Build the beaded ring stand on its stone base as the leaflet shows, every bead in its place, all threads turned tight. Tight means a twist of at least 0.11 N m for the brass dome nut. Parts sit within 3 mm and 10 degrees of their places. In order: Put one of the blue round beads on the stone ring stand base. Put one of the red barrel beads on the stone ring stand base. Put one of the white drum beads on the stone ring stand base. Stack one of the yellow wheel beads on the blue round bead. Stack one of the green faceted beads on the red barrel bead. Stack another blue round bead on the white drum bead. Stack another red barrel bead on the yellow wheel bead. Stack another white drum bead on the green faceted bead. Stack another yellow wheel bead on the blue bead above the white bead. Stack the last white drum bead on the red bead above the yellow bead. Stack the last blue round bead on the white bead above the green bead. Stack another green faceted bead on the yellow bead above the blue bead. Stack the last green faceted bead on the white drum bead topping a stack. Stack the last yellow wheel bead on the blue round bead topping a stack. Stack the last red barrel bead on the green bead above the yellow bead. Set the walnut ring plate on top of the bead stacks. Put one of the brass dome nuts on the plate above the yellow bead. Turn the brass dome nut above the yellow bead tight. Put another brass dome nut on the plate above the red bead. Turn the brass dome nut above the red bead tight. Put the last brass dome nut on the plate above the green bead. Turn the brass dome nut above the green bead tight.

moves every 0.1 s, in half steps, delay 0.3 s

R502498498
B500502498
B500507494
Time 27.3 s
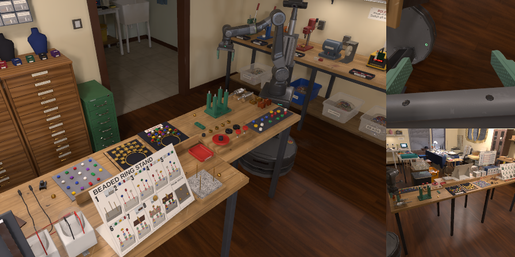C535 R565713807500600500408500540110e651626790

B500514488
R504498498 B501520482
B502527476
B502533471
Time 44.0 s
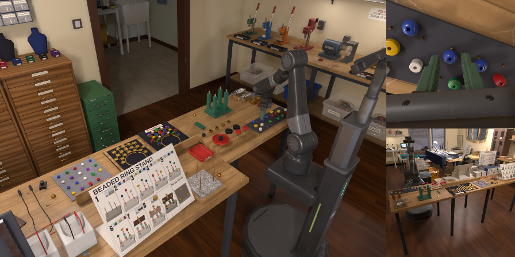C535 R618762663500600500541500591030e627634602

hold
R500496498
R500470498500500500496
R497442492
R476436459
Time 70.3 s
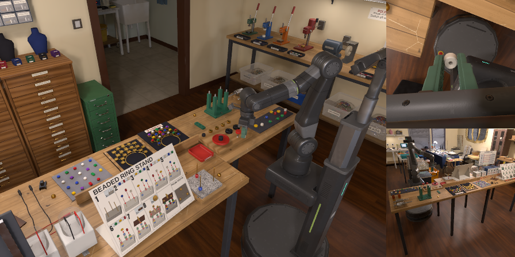C535 R560724550501600501541499591018e642623557

R415516411
R415518411
R419516413
R431514428
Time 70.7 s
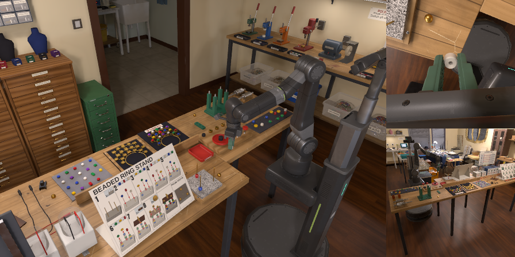C535 R544727532501600501541499591018e622627547

R447510446
R471506471
hold
hold
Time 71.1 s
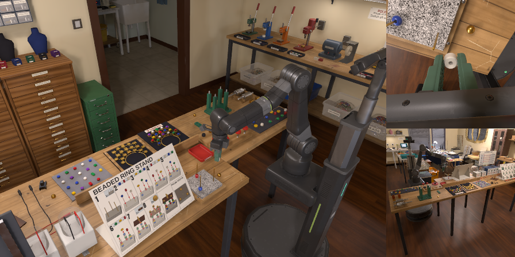C535 R528730515501600500541499591018e607633537

hold
hold
hold
hold
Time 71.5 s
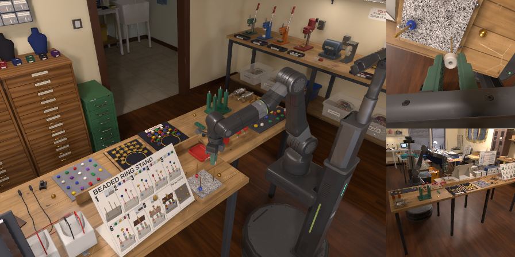C535 R525730513500600500541500591018e606633537

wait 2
R506514503
R510528501
R508526499
R504522500
R502536502
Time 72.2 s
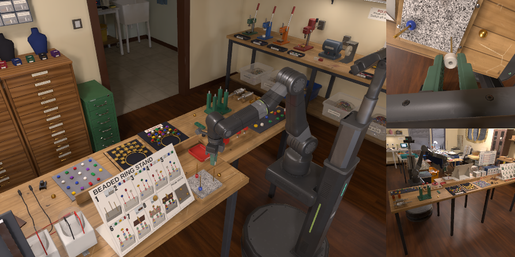C535 R526733513500600500541500591018e606634536

R502556502
R500572502
R502576502
R502564502
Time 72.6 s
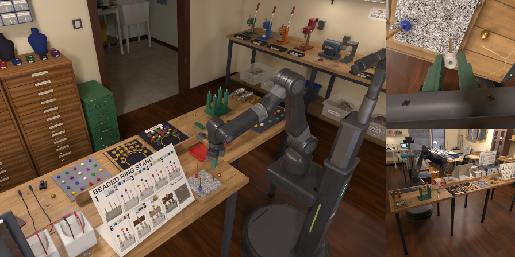C535 R526741513500600500541500591018e602636535

R502548500
R502524500
R502506502
hold
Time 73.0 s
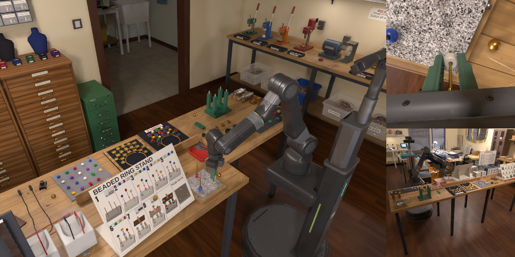C535 R526756513500600500541500591018e596640531

hold
R502498500500500500510
R502498500500500500509
hold
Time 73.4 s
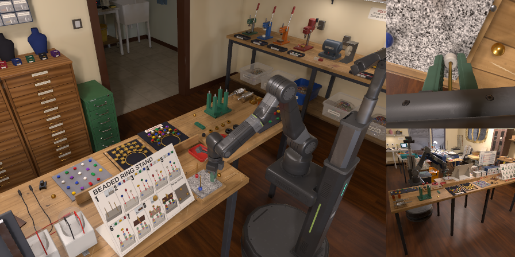C535 R526758513500600500541500591018e595640531

hold
R500494502
R500468502
R502434502
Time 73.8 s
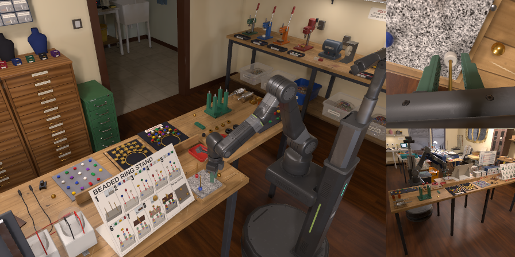C535 R527758512500600500541500591027e596640531

R504402502
R507388509500500500506
R530408543
R554438578
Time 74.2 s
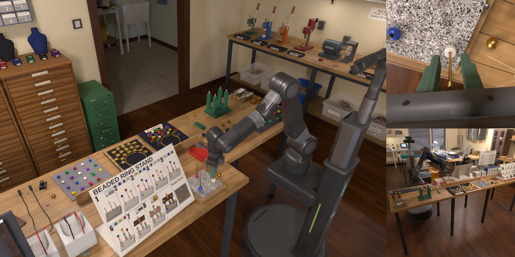C535 R527745513500600500541500591027e602636534

R566458598
R570468602
R571472604
R571474604
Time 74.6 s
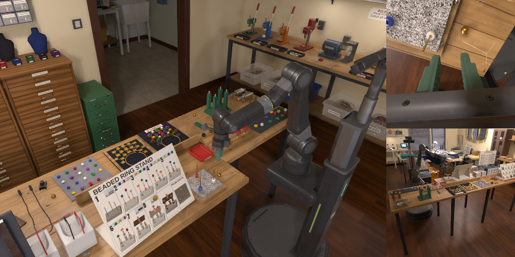C535 R536729527500600500541500591033e617628545

R571482606
R571490608
R569502608
R567514608
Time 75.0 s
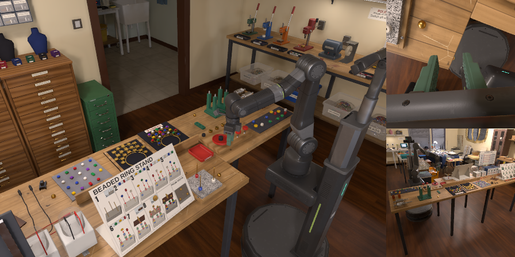C535 R552723550500600499541501591033e635624555

R567522610
R565524609
R565526609
R565528609
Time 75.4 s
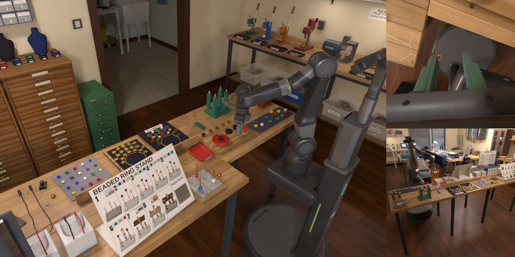C535 R567726574500600499541501591033e647623558

R565528609
R565528609
R565530609
R561532607
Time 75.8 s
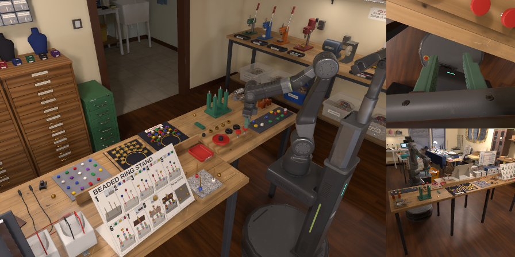C535 R581731598500600499541501591033e648623558

R557542607
R551554606
R546566601
R540572595
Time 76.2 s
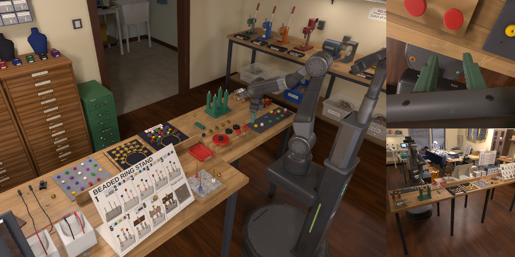C535 R596740624500600499541501591033e639624564

R532564580
R524550561
R513526534
R505508509
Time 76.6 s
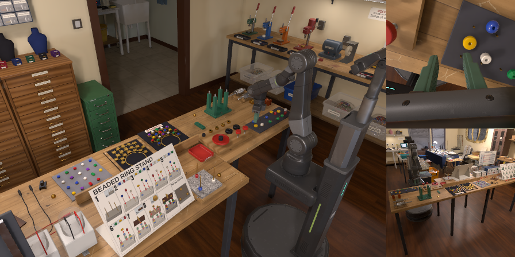C535 R603753642500600499542501591033e628628583

hold
hold
R500500500
hold
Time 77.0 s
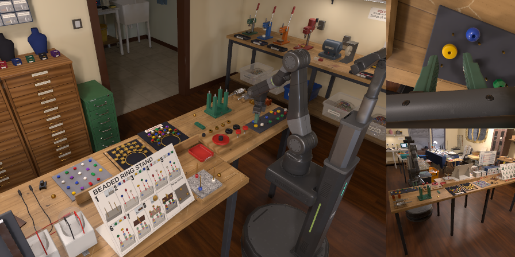C535 R605756646500600500541500591033e626629587

R500500498
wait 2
R500518496
R502536496
R502540498
R500534498500500500487
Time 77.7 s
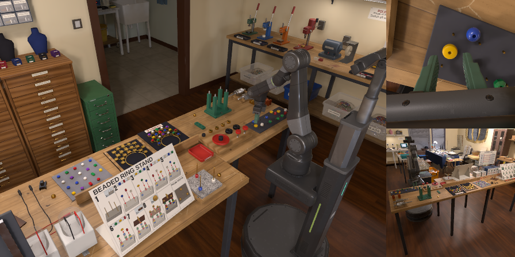C535 R604757646500600500541500591033e625630588

R500520498
hold
hold
hold
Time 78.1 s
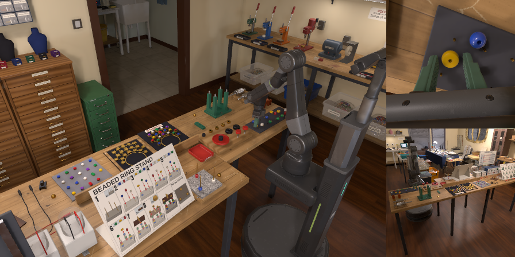C535 R605765646500600500541500591033e622632593

hold
R500494498
R500468498
R497438492
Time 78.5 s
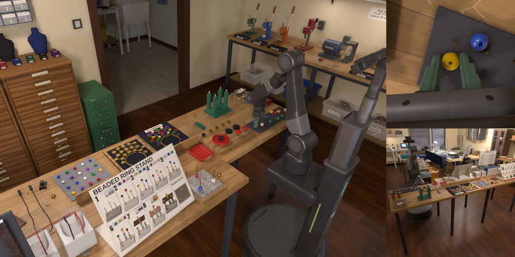C535 R605765646500600500541500591024e622632593

R480424462
R461424431
R451430412
R448436406
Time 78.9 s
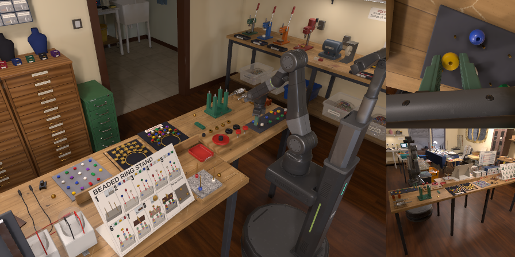C535 R603754642500600500541500591024e627628583

R446438406
R446438406
R448438404
R446438406
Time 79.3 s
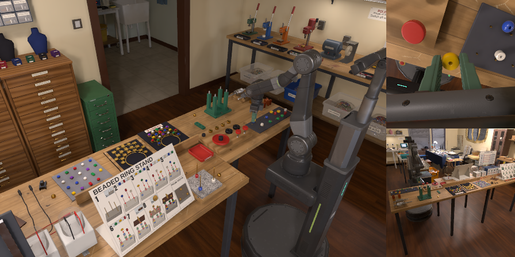C535 R593741625501600501541499591024e637624565

R446438406
R446438406
R442446403
R438458401
